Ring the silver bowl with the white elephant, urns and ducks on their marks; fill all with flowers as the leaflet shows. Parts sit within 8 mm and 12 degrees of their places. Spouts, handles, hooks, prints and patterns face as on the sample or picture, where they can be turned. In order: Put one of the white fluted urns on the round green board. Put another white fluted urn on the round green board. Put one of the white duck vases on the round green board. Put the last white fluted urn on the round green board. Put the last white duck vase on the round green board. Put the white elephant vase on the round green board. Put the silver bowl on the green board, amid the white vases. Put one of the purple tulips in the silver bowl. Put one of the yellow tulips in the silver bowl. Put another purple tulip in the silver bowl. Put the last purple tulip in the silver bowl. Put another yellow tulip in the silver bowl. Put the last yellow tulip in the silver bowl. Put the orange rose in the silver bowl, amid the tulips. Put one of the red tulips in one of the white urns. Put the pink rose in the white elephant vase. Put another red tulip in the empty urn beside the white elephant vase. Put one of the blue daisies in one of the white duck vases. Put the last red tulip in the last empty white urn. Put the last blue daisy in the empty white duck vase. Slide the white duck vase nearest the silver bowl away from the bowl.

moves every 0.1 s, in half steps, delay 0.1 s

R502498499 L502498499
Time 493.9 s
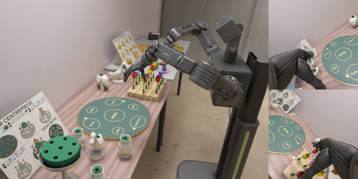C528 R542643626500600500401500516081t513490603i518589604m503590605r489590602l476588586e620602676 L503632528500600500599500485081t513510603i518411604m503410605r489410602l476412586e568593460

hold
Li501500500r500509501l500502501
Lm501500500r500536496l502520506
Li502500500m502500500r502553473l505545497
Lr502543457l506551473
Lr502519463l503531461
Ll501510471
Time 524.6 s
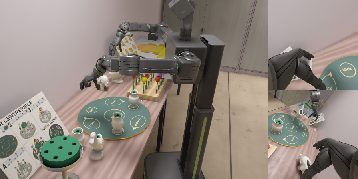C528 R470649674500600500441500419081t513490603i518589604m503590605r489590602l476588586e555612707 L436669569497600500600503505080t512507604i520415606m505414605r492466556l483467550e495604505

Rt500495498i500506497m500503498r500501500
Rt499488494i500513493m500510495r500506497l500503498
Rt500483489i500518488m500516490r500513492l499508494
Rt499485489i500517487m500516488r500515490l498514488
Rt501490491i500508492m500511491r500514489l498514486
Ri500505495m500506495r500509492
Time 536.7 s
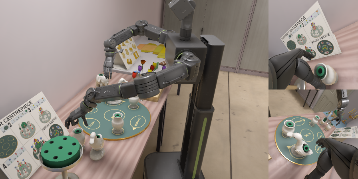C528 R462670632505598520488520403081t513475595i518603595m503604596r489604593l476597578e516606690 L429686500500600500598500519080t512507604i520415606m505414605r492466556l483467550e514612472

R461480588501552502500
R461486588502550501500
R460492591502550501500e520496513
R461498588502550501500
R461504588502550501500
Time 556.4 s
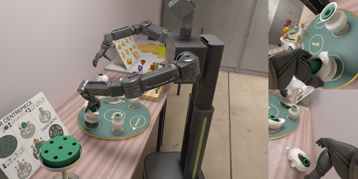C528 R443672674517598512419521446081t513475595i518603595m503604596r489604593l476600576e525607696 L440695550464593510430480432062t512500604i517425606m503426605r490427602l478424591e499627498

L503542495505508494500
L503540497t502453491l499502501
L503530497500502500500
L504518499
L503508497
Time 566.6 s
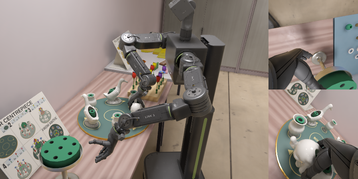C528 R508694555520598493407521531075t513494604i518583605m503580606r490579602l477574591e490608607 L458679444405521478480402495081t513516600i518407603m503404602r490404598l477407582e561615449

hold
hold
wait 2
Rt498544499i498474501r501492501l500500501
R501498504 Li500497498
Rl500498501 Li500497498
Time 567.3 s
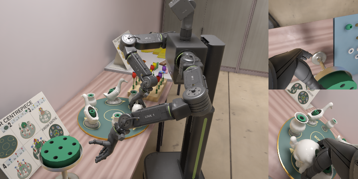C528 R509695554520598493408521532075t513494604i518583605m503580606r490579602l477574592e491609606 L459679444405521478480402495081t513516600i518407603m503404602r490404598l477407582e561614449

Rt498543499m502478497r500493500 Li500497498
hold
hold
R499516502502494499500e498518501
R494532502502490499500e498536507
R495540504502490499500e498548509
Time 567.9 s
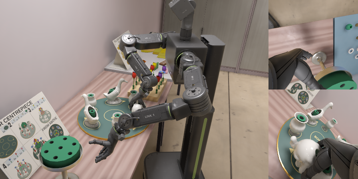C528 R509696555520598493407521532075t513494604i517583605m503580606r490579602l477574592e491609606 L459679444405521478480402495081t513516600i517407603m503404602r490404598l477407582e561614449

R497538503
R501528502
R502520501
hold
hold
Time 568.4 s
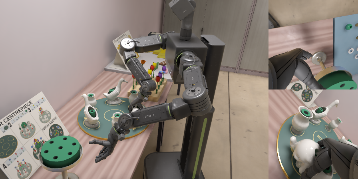C528 R508703554520598495406521528075t513494604i517583605m503580606r490579602l477574592e491616607 L459679444405521478480402495081t513516600i517407603m503404602r490404598l477407582e561614449

hold
R502504506t498533501i499480501m501483498r500494501l500499500 L472496498t500498502i500505502m501504502r500502501l500507505
R504502505t499511502i500493501m500494500r500498500l500499500 L443494492t500496503i500508503m501507503r500504503l500508505
Rt500499500i500501500m500501500r500501500l500501500 L415494487t500495503
R503500503t500499499i500502500r500502500l501500500 L408494485t500493503i500505501m500506501r500504502
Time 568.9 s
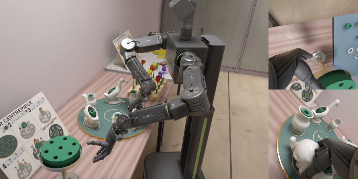C528 R508703554521598496406521528076t514493604i518583605m503580606r490579602l477574592e491617607 L455679443405521478480402495081t513515601i517412605m504408604r490406600l477412586e557614449

Rt499499499i500502500m500502500r500502500 L419494486500500500500t500493502i500503500m500505500r500506501
Rt499499499i500501500m500502500r500502500l500502499 L440494488i500501499m500505500l500499500
Rt499494497i500505498m500507500r500507500l499506498 L465496494t500495501i500498499m500505500r500505501l500495497
R502498501t499487493i500511494m500516495r500516496l498517492 Li501497498m500505500r500506500
Rt498487493l499519489 Li501494498m500505500
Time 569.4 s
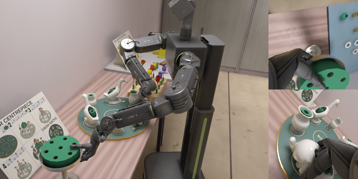C528 R508703555520598495406521528081t513489602i518588604m503585606r489583602l477577591e491617607 L440678440405521478480402495075t513506604i517421607m504416605r490413602l477413586e543614453

R501494502t498494496r500510495 Lt500503500i500492498m500505500r500505500
R501482504t501500500 Lm500505500r500505500
R499464504t501503502e497466503 Lm500505500r500506500
R496432507500502500500t502502502e496434507 Lm500505500r500505500e496492501
R487402514500504500500t501501501r500501500e497408518 Lm500505500r500505500
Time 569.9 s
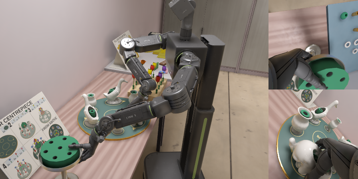C528 R508701555520598495406521528081t513479597i518598599m503598601r489598597l476596580e490615608 L439678440405521478480402495076t513508604i517414605m504424605r490422602l477412585e542615453

R470388534500508500500t500501500e494398550 Lm500505500r500505500
R452394556500512500500t499500500m500500499e498394570 Lt500490502i500504501m500502500r500499500l499501501
R433414578500516500500e507384579 Lt500471503i500513503m500506499l499502501
R421432594500520500500e515390587 Lt502455498i500522503m500511498l500502501
R418448605500522500500e517416599 Lt502456494i500521502m500513498
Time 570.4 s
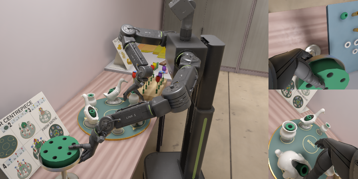C528 R500681562520598493408521533081t513480598i518598599m503598600r489599597l476596580e490595617 L439678440405521478480402495065t513500606i517418606m504427605r490425602l476413586e542614453

R421458613502522499500e514446613 Lt502459493m500517497r500503500l500499499
R427466620502522499500e517464620
R433472626502522499500e522476623 Lr500508500l500498499
R438476631500522500500e530482623 Lr500508500
R443478633500522500500e537488620
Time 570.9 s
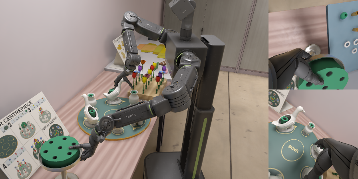C528 R484672585519598490415521547081t512480598i518598599m503598600r489599597l476596580e493582640 L439678440405520478480402495058t513496606i517425608m504426605r490425602l477412585e542614453

R448482634501522502500e543492617 Lr500505500
R455486636502522501500e548502615
R462490640502522501500e555514617
R469494643502522499500e560522614 L503494503
R476498645502522499500e567524607 L504478505499502498500
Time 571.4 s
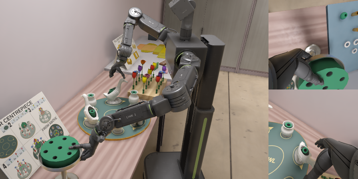C528 R474669612517598487423521560081t512480598i518598599m503598600r489599597l476596580e503581666 L439678440405520478480402495058t513497606i517426608m504426605r490426602l477412585e542614453

R480502645502522499500e571524598 L505456511499504498500
R489504647501522502500e577528592 L509424524500508500500
R495506647501520502500e583544592 L514398540502512501500
R504512647501520502500e589562591 L519388559501518502500
R510518647502522499500e594586587 L524390576501524502500
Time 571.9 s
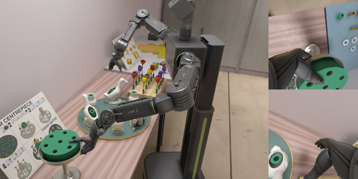C528 R469669642515598484433522571081t512480598i518598599m503598600r489599597l476596580e519586687 L440669443404522481479402496058t514496606i517425608m504426605r490426602l477412585e546611452

R516522647502522499500e597590574 L527402592501528502500
R523524648502522499500e602590562 L531416606501530502500
R528526646502522501500e600588550 L533430613501532502500
R533528642502522501500e599578538 L537442620501534502500
R542532642504524501500 L539450624501536502500
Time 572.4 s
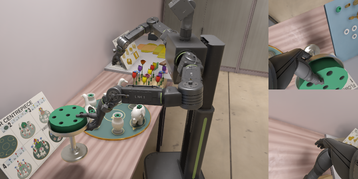C528 R472673671513597482444523580081t512480598i518598599m503598600r489599597l476596580e540604703 L445650462402522499478402500058t514496606i517425608m503426605r490426602l477412585e555609450

R549536638504524499500 L539458626501536502500
R555538632502522499500e584534511 L538464629501536502500t500460493i499514500r501506500l500501501e502498501
R559540624502522499500e576522509 L538470629501536502500e492492502
R555536609502518501500e562510505 L538476630501536502500e487488504
R547530588504516501500 L540480630501536502500t499460493l500502501
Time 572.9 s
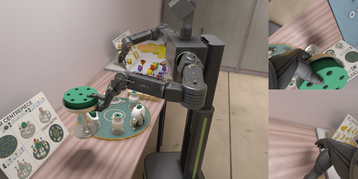C528 R481681698511597480457523588081t512480598i518598599m503598600r489599597l476596580e559615707 L453642488405522523479402505058t514496606i517425608m503425605r490426602l477412586e556608449

R531516556 L540486630501534502500
R517506528 L538490630502534501500
L538496630502536501500t499460492m501518497r500507500l499499499
L538502630502536499500
R502500499500500500500 L541510632502536499500e439482520
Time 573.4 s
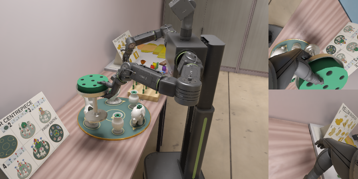C528 R487685709509598481464521591081t512480598i518598599m503598600r489599597l476596580e565616707 L461639515413521544481402510058t513495606i517425608m503425605r490425602l477414587e550605451

L540516630502536501500l500498499e431480529
L540524628502536501500
L539534624501538502500
L537552618502538499500
L534568609502540499500
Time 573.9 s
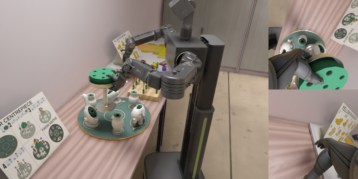C528 R487685710509598481464521591081t512480598i518598599m503598600r489599597l476596580e565616707 L469643542427521564484402514058t513495606i517425607m504425605r489425602l476412585e536602456

L528590590502540499500
L522602569502540501500
L515600545502536501500
L512586526502528501500
L508556512
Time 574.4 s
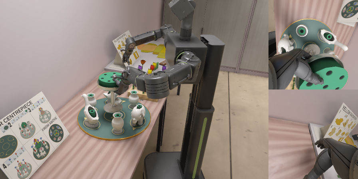C528 R487685710509598481464521591081t512480598i518598599m503598600r489599597l476596580e565616707 L474660560447521582488402518058t513495606i517425607m504425605r489425602l476412585e523608464

L506530505500508500500
hold
Lt498461493i501515501r501508500
hold
hold
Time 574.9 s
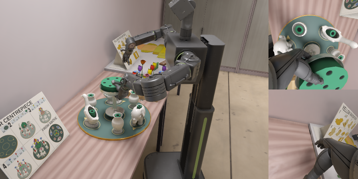C528 R487685710509598481464521591081t512480598i518598599m503598600r489599597l476596580e565616707 L475668562453522586490402519058t513495606i517425608m504425605r490425602l476412585e521611466

L501498498502500501500
hold
R503496495
hold
hold
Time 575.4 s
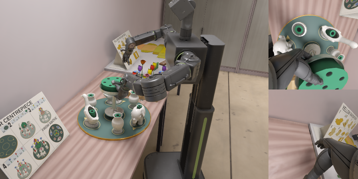C528 R487685709509598481464521591081t512480598i518598599m503598600r489599597l476596580e565616707 L475668562453521586490402518058t512496606i518425608m504425605r490425602l476412585e521611466

Lt501461493i499515500r500507500
hold
hold
L503512497
L505524496500502500500
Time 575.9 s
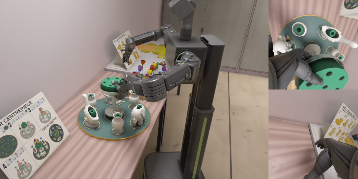C528 R487685709509598481464521591081t512480598i518598599m503598600r489599597l476596580e565616707 L475668562453521586490402518058t512496606i517425608m504425605r490425602l476412585e521611465

L505532496
L503530497
L504524499t502461493m500518497
L504516499
hold
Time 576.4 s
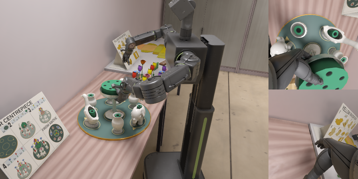C528 R487685709509598481464521591081t512480598i518598599m503598600r489599597l476596580e565616707 L475673562454522586490402519058t512496606i517425608m504425605r490425602l476412585e520614466

L501504498
hold
hold
hold
R501490498500492500500 L502502499t501469496i500510500m500513498r500505500
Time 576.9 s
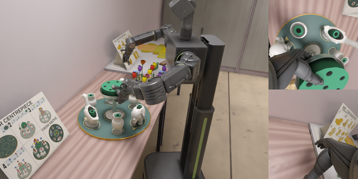C528 R487685709509598481464521591081t512480598i518598599m503598600r489599597l476596580e565616707 L475674562454521586490402518058t513496606i517426608m504426605r490426602l476412585e520615466

R501480498502484501500 L503502497t500489501i500503501m500504500r500502500
R501468498502472501500 Lt500500501i500499500m500499500r500499500
R502458499505462503500 L503500497t500501500i500499500m500498500r500498500l500498499
R501454498505456503500 Li500499500m500497500r500497500l500497498
R501450498506454505500 Lt500499500i500498500m500497500r500497500l500497498
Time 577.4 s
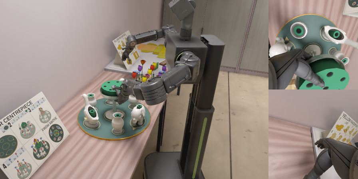C528 R487680709511598484449519584081t512480598i518598599m503598600r489599597l476596580e568616707 L475675561454521586490402519064t513501606i517424608m504425605r490425602l476410584e521615466

R501450498506454505500 L503498497t500505499i500493498m500493500r500493500l500496497
R503450497504454505500 L505498494t500513496i500486494m500486499r500488499l500492494
R503450497504452505500 L510498485i500482492m500487499r500489499l500494495
R501448498504452505500 L520498467t500507498i500488494r500491499l500498498
R501448498504454505500e524512495 L533496436500496500500i500496499l500501501
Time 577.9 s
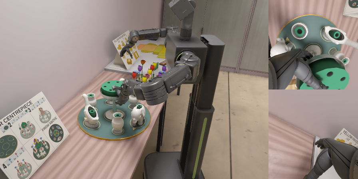C528 R487670709512599491424515563081t512480598i518598599m503598600r489599597l476596580e575617706 L476675560454521586490402519081t513511603i517408602m504410605r490411602l477404580e521615465

R503450497504456505500 L545490405500490500500i500503503l500502502
R503458497502460506500 L541478384500478500500l499502502
R503466497502468506500 L533470371500468500500l499502502
R502478499501480504500 L521468367500460500500l500504503
R502488499 L516474362500454500500
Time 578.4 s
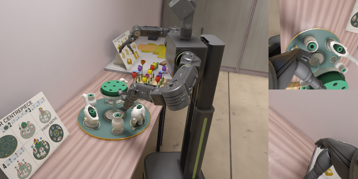C528 R487661709510599496409511539081t512480598i518598599m503598600r489599597l476596580e579618705 L482671539443521579488402517081t513512603i517409603m504408605r489408602l476407583e541613454

L511486359500452500500
L511496359500452500500
L510506357498454501500
L513514359498454501500
L511526361498452501500
